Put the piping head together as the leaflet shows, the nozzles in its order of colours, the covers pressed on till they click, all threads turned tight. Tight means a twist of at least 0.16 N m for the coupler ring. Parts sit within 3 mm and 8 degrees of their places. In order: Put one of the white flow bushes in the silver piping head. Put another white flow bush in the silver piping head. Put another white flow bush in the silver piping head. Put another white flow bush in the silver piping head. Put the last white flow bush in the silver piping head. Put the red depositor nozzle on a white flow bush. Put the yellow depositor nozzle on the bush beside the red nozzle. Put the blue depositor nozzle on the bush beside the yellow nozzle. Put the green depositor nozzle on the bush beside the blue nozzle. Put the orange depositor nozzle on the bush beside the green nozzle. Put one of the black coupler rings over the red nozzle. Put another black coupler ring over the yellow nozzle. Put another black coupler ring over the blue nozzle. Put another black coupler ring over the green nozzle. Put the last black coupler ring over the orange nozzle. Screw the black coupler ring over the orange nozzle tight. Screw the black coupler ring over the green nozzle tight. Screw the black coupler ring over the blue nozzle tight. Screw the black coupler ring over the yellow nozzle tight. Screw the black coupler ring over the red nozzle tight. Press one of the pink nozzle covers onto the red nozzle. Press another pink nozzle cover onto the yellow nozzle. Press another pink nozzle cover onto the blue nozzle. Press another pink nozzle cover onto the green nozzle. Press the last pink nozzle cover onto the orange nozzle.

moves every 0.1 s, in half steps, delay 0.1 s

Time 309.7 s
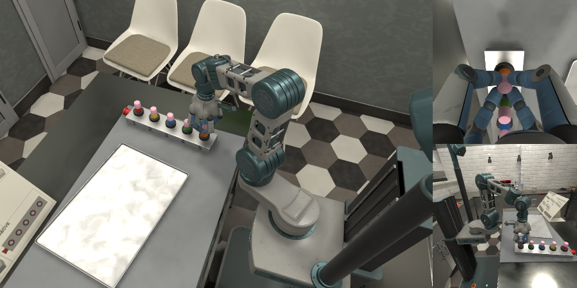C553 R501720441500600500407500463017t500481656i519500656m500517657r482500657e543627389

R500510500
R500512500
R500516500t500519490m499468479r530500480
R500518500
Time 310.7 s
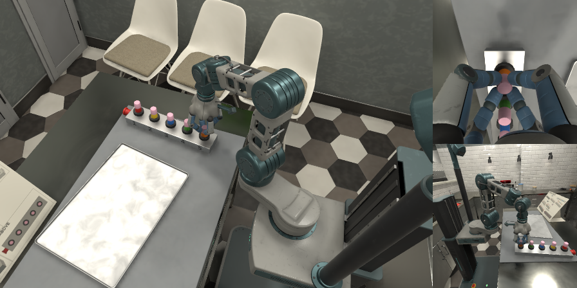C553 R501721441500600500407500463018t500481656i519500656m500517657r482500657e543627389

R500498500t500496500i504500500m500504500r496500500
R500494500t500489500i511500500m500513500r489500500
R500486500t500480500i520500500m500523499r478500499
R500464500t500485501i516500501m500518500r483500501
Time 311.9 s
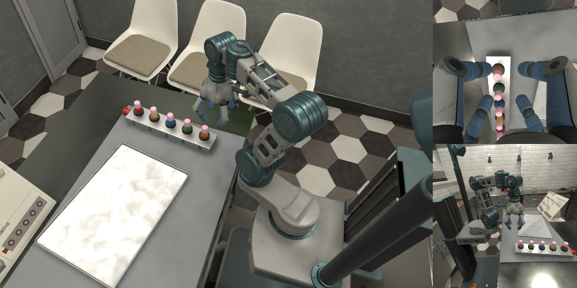C553 R511691430499600501407500464060t500461658i540500657m500540657r460500657e554629374

R508498493
hold
hold
hold
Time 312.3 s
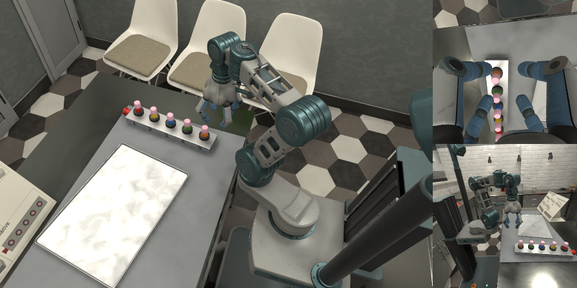C553 R512690429500600500407500464060t500461658i540500657m500540657r460500657e556630371

hold
hold
hold
hold
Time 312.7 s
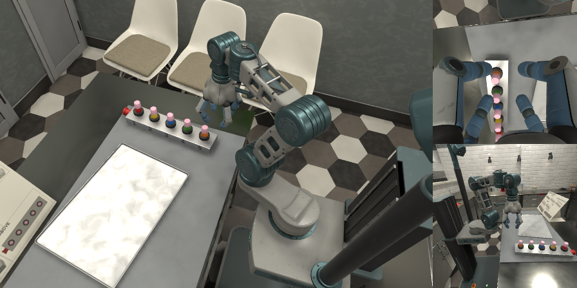C553 R512690429500600500407500464060t500461658i540500657m500540657r460500657e556630371

hold
hold
hold
hold
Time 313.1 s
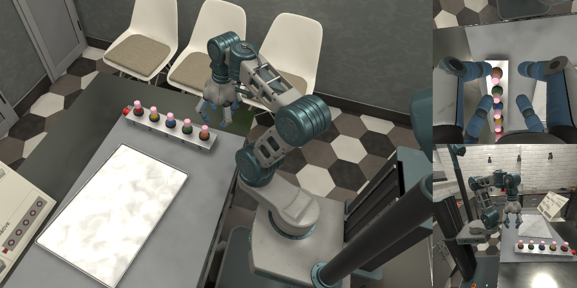C553 R512690429500600500407500464060t500461658i540500657m500540657r460500657e556630371

done
